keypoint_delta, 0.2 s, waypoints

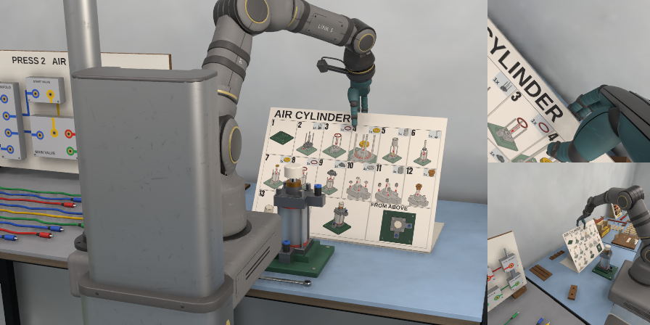R 253 369 1615, -6 98 -16, 35 17 92, 33, tips 13 16 104, 18 62 106, 4 62 105. Base. Camera 1414, -1 27 96, 100 2 0

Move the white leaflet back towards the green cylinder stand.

R506470516497499492502502506t500496500i500504499m500504500 B500500500
